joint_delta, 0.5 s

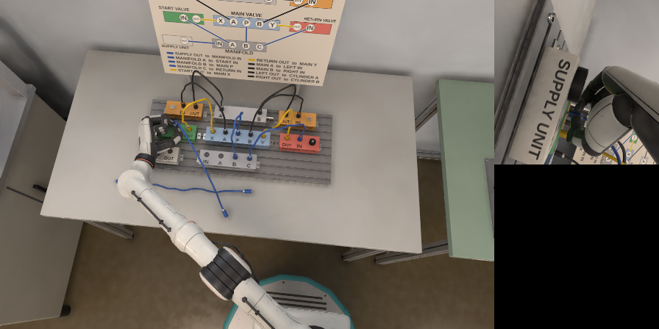R joints -53 65 51 -105 65 17, 752 518 66, 67 -65 -37, 70 71 3, 0, tips 24 53 154, 26 80 156, 9 64 89, -15 61 79, -31 60 72. Torso joints 469. Base. Camera 232 213 1230, 32 4 -95, 10 -99 0

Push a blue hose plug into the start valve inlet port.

R500510503495500510500t504522488i505479487m500500500r500500500l501500500 B500500500
